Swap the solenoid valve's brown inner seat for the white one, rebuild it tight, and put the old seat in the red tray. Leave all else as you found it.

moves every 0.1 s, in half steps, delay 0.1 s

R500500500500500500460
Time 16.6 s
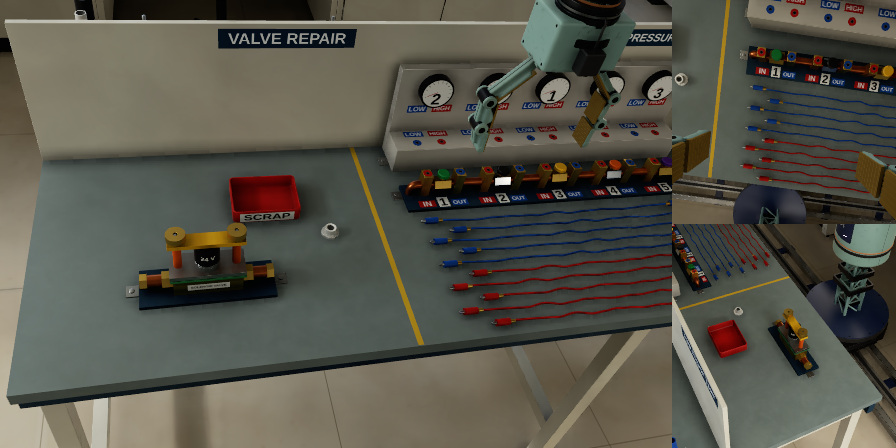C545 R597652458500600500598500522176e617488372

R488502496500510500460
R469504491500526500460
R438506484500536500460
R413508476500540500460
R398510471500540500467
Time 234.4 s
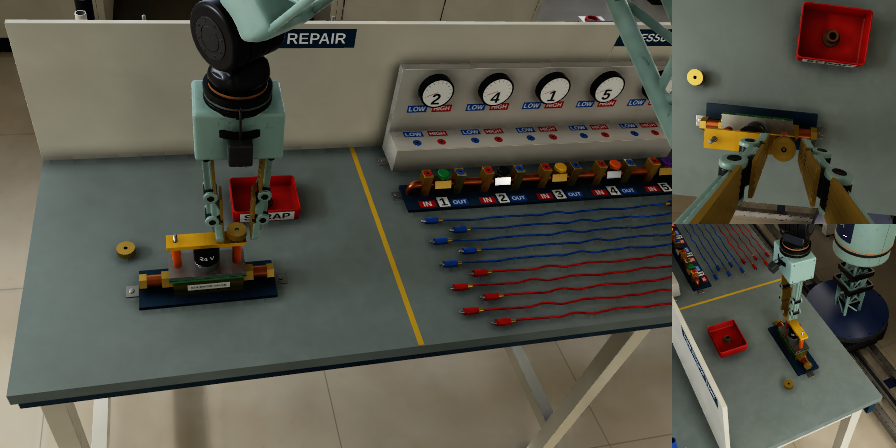C545 R481680425500600500597500526041e546517367

R500498500500418500500
R500500500500416500500
R500500500500416500500
R500500500500416500500
R500500500500418500500
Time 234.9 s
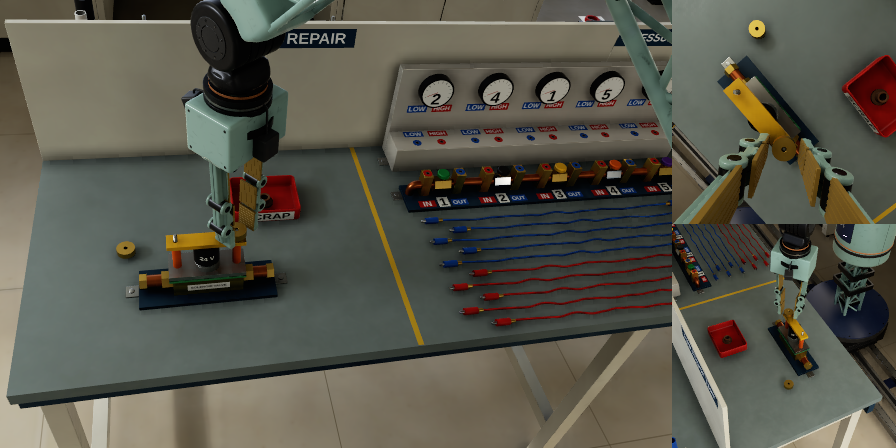C545 R481680425500600500552500585041e547516367

R500500500500418500500
R500500500500416500500
R500500500500416500500
R500500500500416500500
R500500500500416500500
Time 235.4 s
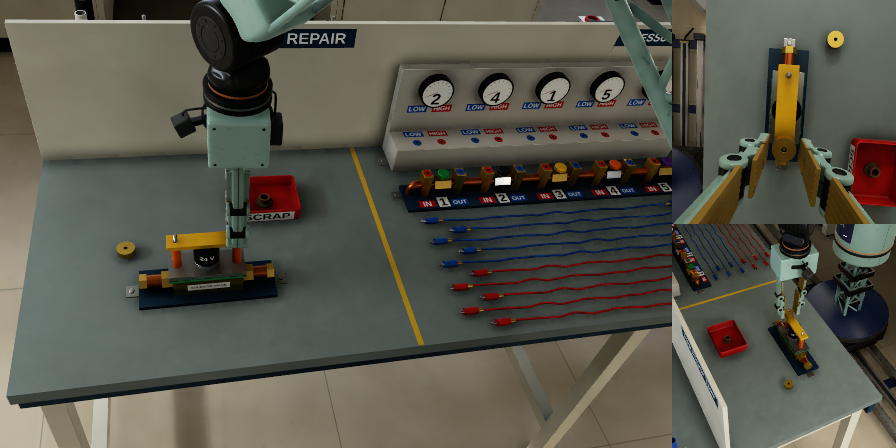C545 R481680425500600500478500598041e546516367

R500500500500418500500
R500500500500418500500
R500500500500416500500
R500500500500416500500
R500500500500418500500
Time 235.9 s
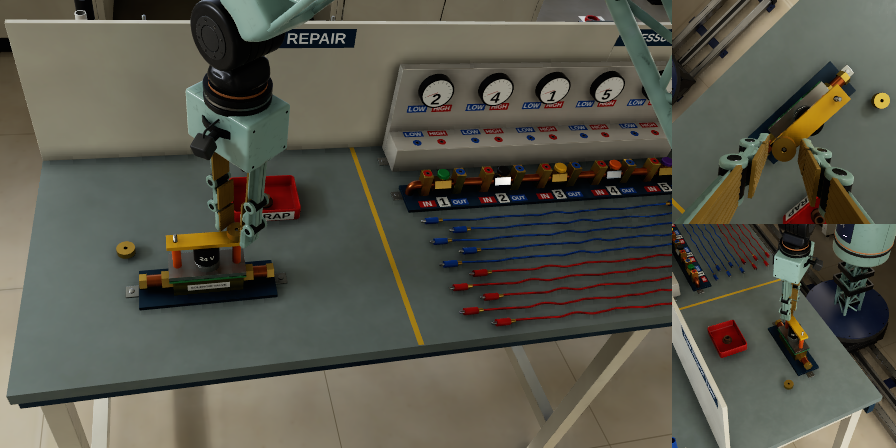C545 R481680425500600500417500555041e546516367

R500500500500416500500
R500500500500416500500
R500500500500428500460
R500500500500486500500
R500500500500546500500
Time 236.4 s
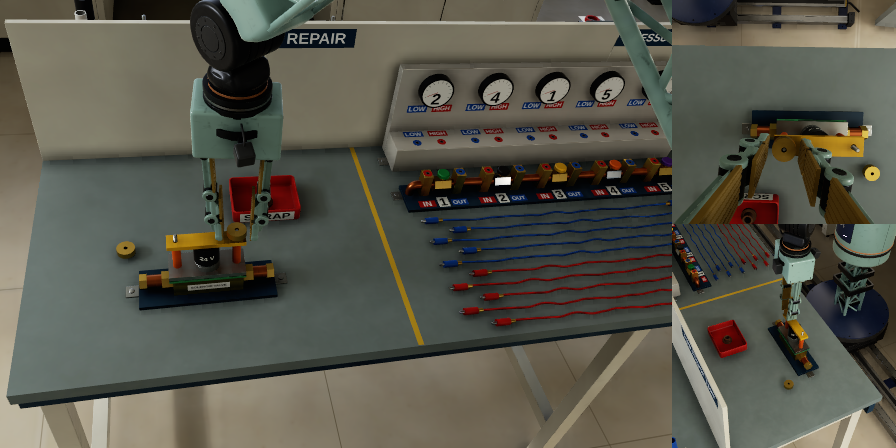C545 R481680425500600500401500485041e546516367

R500500500500578500500
R500500500500586500500
R500500500500586500500
R500500500500584500500
R500500500500584500500
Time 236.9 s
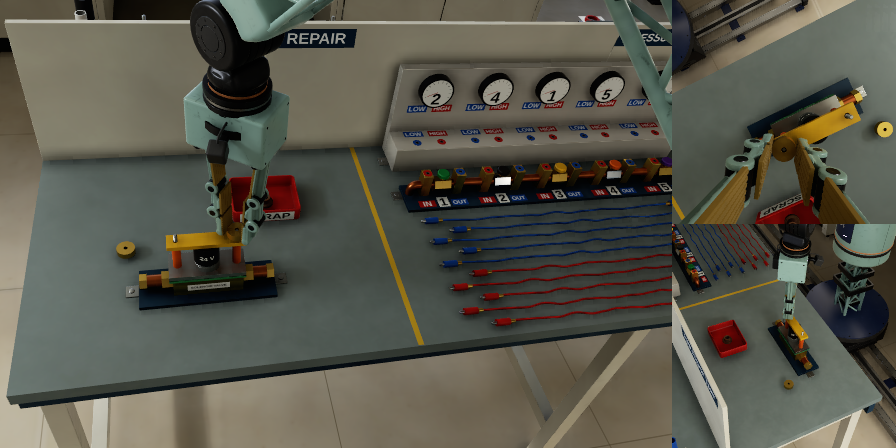C545 R481680425500600500410500544031e546516367

R500500500500584500500
R500500500500582500500
R500500500500582500500
R500500500500584500500
R500500500500584500500
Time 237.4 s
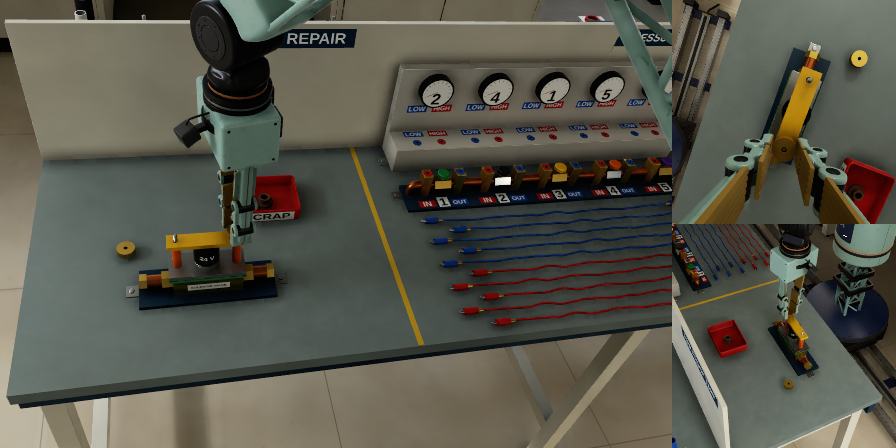C545 R481680425500600500465500594031e546517367

R500500500500584500500
R500500500500584500500
R500500500500584500500
R500500500500584500500
R500500500500582500500
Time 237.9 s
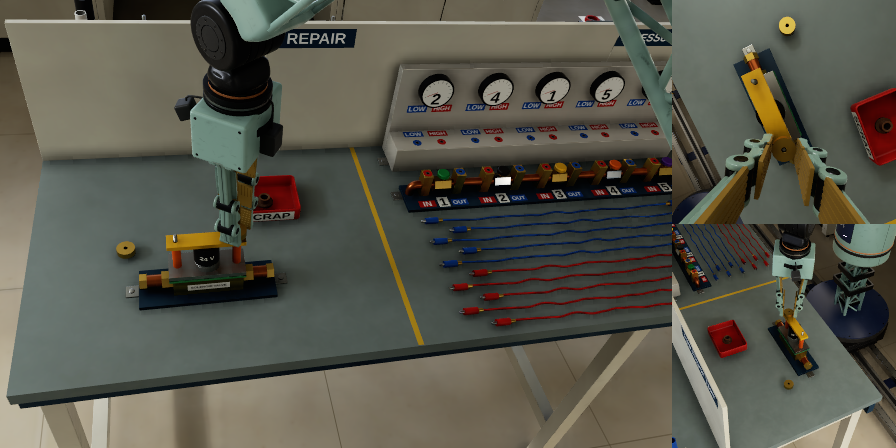C545 R481680425500600500540500592031e546517367

R500500500500584500500
R500500500500584500500
R500500500500584500500
R500500500500582500500
R500500500500584500500
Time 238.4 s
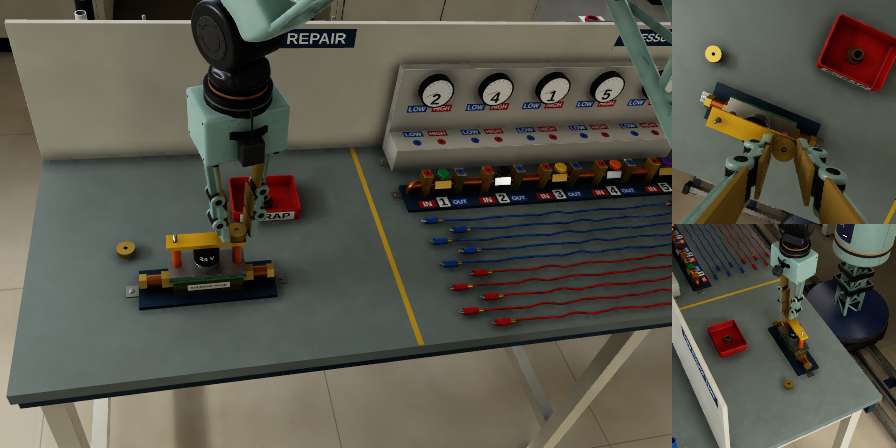C545 R481680425500600500592500538031e547516367

R500500500500584500500
R500500500500584500500
R500500500500584500500
R500500500500584500500
R500500500500584500500
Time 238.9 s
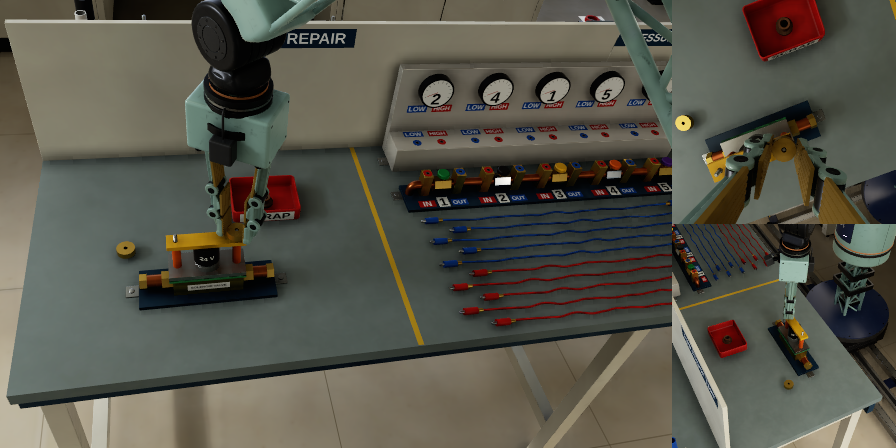C545 R481680425500600500593500464031e547516367

R500500500500584500500
R500500500500586500500
R500500500500588500500
R500500500500588500500
R500500500500586500500
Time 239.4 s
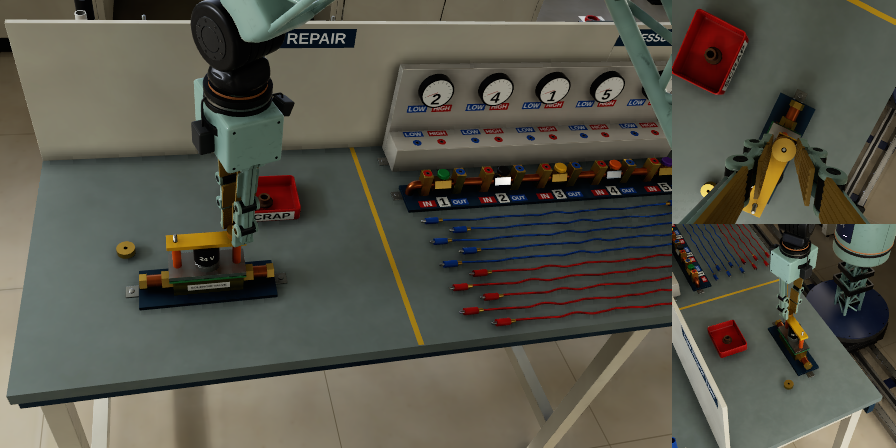C545 R481680425500600500543500410031e546516367

R500500500500584500500
R500500500500584500500
R500500500500588500500
R500500500500582500500
R500500500500550500500
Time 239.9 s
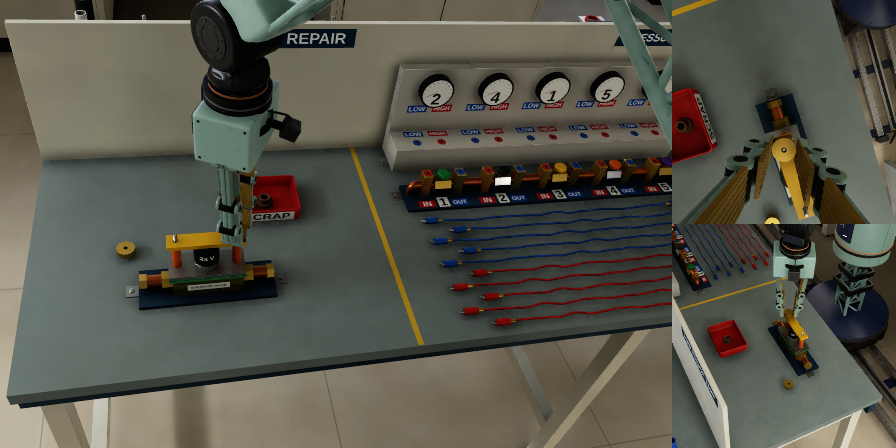C545 R481680425500600500468500405031e546517367

R500500500500520500500
hold
hold
R500500500500502500515
hold
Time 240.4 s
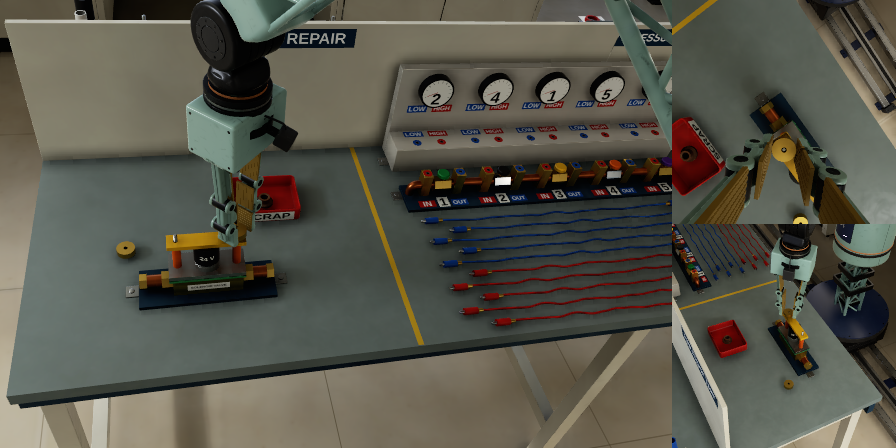C545 R481680425500600500449500414031e546517367

hold
hold
hold
hold
R500484500500468500500
R496468500500436500500
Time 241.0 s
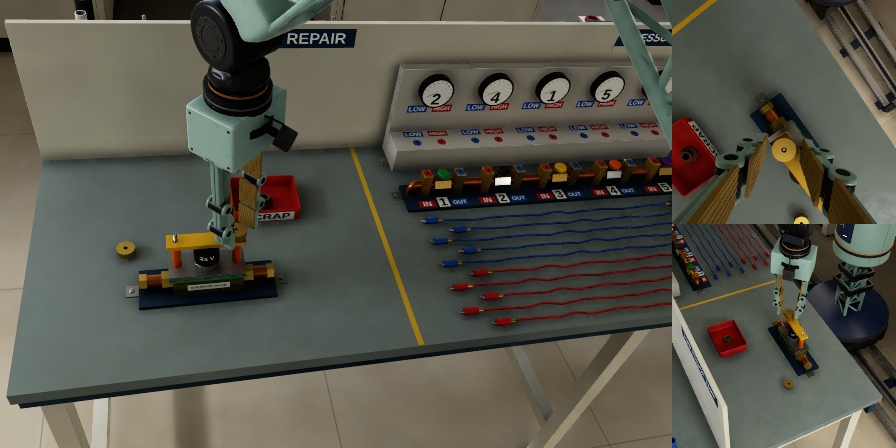C545 R481680425500600500449500414046e546517367

R477454505500420500500
R452454510500418500500
R429470518500420500500
R415490522500420500500
R409512523500420500500
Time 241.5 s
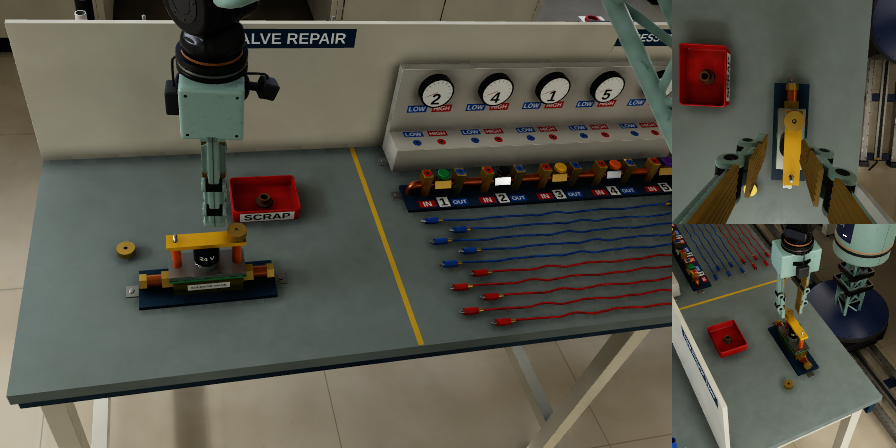C545 R470670428500600500519500402046e545516365

R409524520500420500500
R411532519501420502500
R414540520502420503500
R418550519502420503500
R424558518502420503500
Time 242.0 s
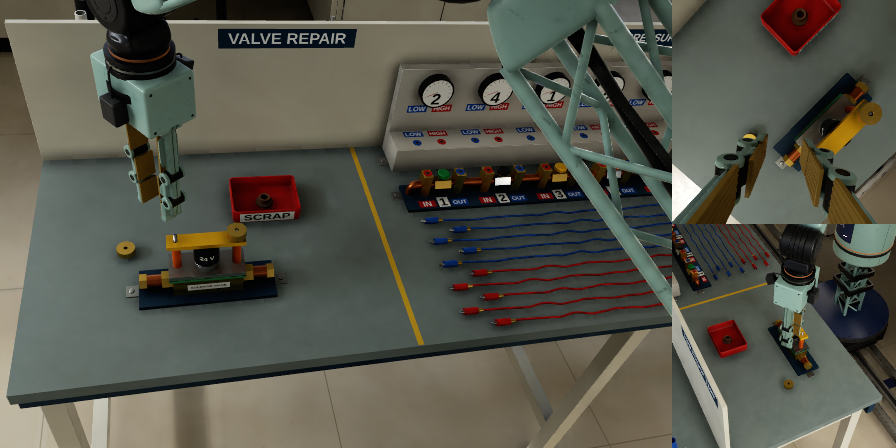C545 R447677433502600499580498440046e530534370

R433570517500420504500
R443576514500420504500
R455584511500420504500
R469586507503420505500
R484572505503420505500
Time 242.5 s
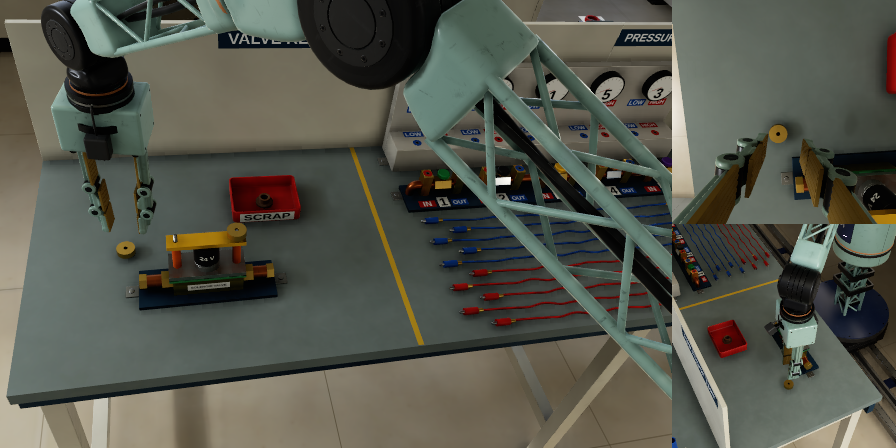C545 R432695436502600499600498509046e518557375

R494548501502426503500
R498524501502454503500
hold
R500500500501498502500
hold
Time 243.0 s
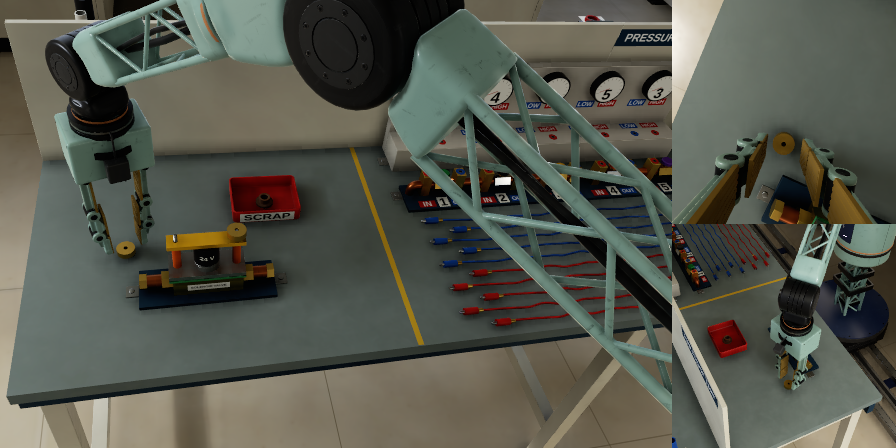C545 R431704437500600500587500550046e515563376

hold
R500518500500482500500
R500532500500462500500
R500536500500452500500
R502522499500456500500
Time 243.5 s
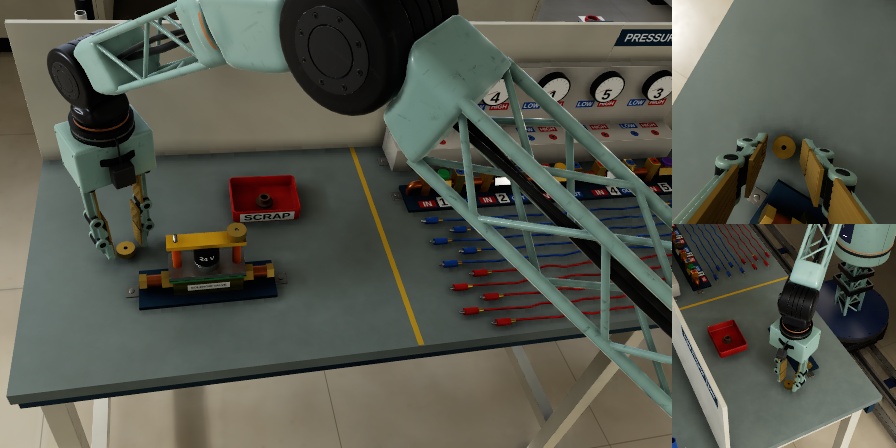C545 R431709437500600500577500564046e514565376

R500510500500472500500
hold
hold
hold
R500500500500500500460
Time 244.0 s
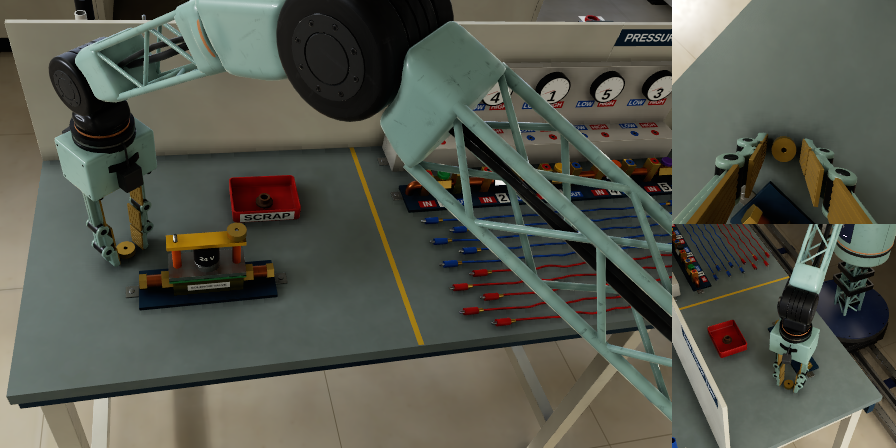C545 R431711437500600500565500576046e514567377

R500500500500500500460
R500498500500500500460
R500498500500500500467
hold
R500500500
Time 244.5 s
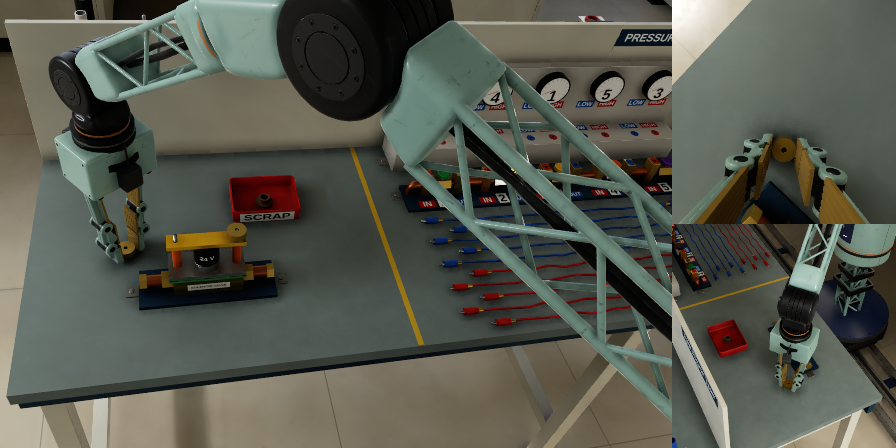C545 R431710437500600500564500576031e514567377

R500496500500482500500
R500490500500450500500
R502476499500426500500
R503462498500420500500
R507450496500420500500
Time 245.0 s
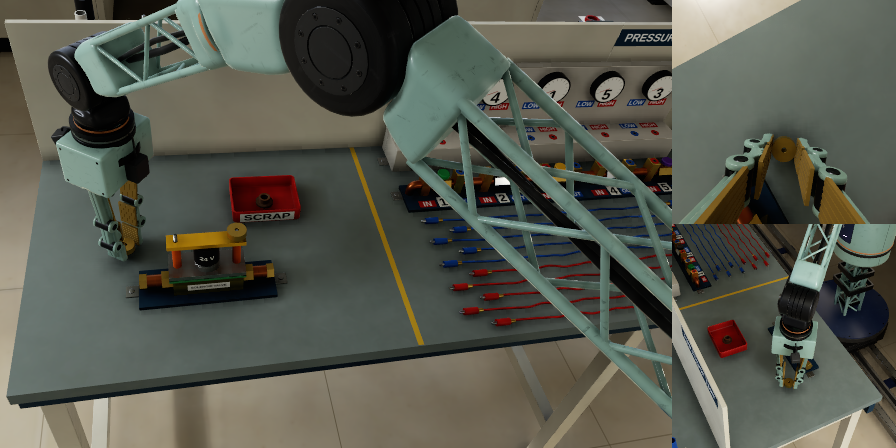C545 R431707436500600500531500595031e514565376

R510444494500420500500
R514440489499418498500
R518440487499418498500
R523444484499418498500
R527446483499420498500
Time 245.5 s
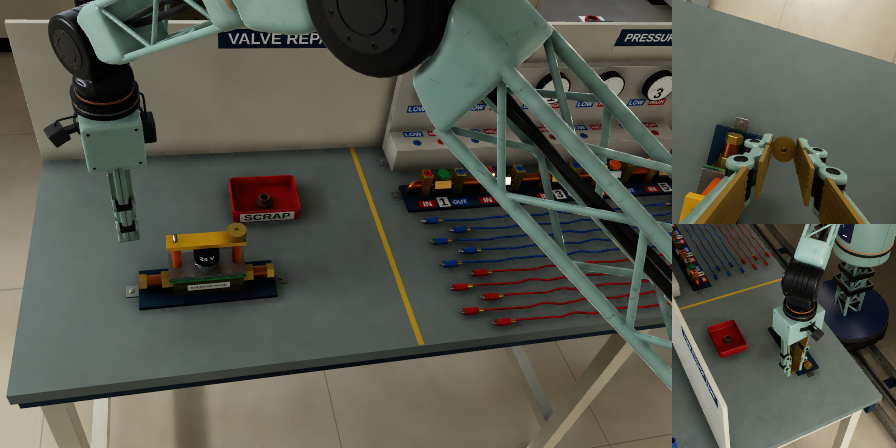C545 R434693434499600501459499591031e519553373

R531448481498418497500
R533450477498418497500
R537456475498418497500
R540458473499418498500
R540462473499418498500
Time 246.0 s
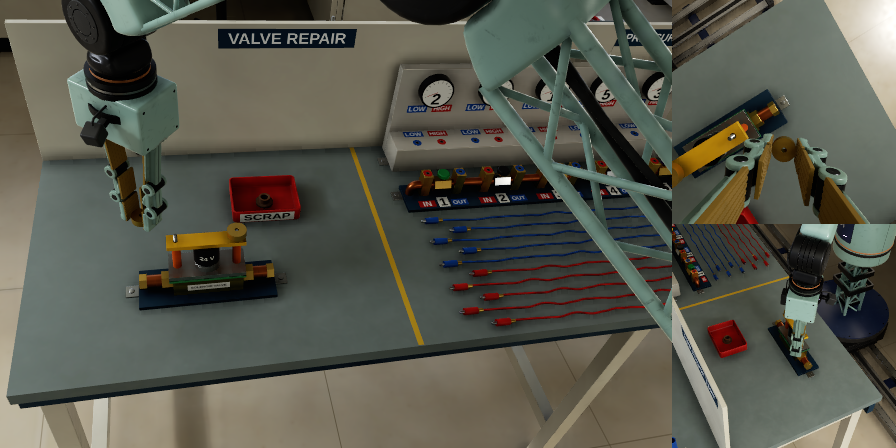C545 R443680428499600501408499538031e526538368

R544468468499418498500
R544476468498418497500
R543486471498420497500
R536496478498420497500
R526502484499418498500
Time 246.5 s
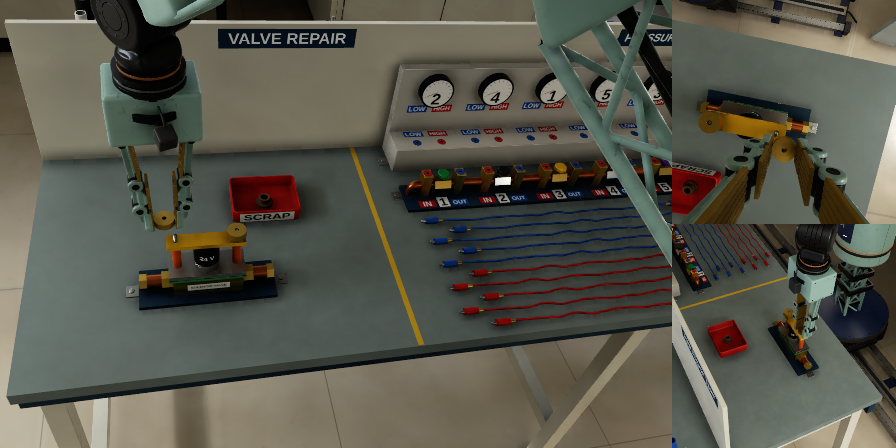C545 R454674421499600501406500466031e534525363

R513500490499436498500
R504500495499468498500
hold
hold
hold
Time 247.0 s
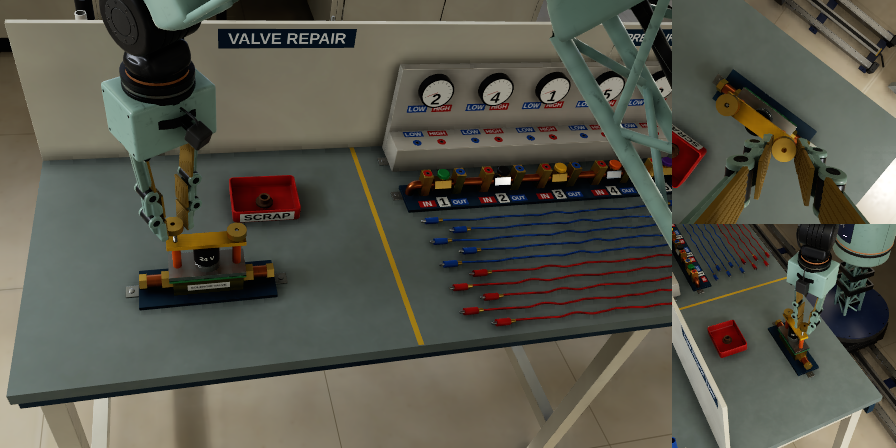C545 R457674419500600500425500434031e535522362

R502506503
R503512505
R502520503
R501522502
R500520500
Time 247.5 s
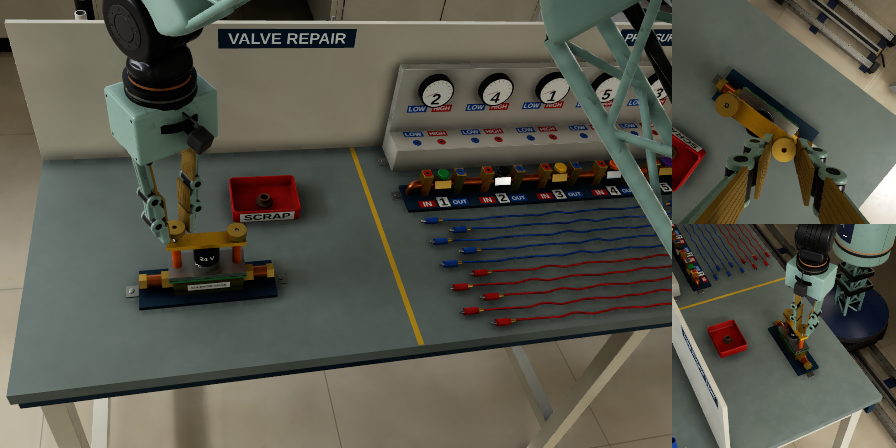C545 R457677420500600500425500434031e535524363

R500516500
hold
hold
hold
R500502500500534500500
R500502500500568500500
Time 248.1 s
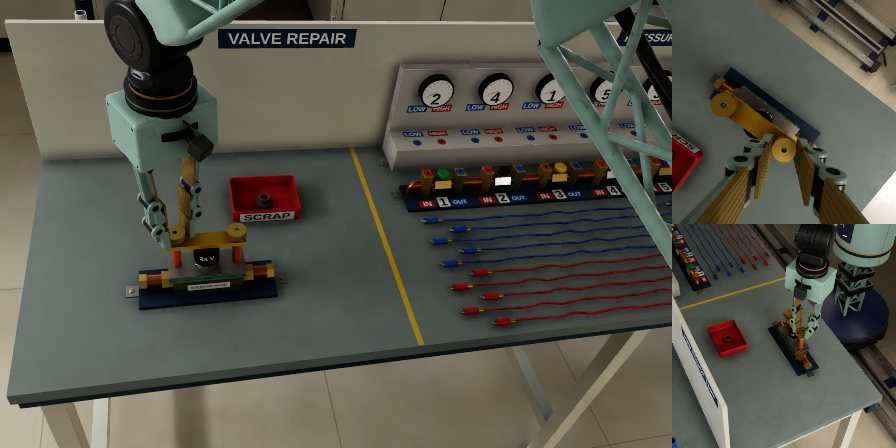C545 R457680420500600500425500434031e534525364

R500502500500584500500
R500502500500584500500
R500502500500586500500
R500502500500586500500
R500502500500584500500
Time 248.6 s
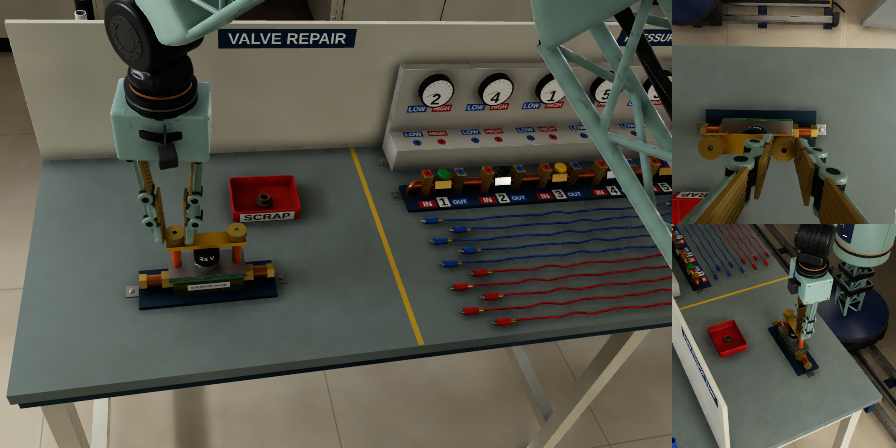C545 R457680420500600500400500499031e534525364

R500502500500584500500
R500502500500584500500
R500502500500584500500
R500502500500584500500
R500502500500586500500
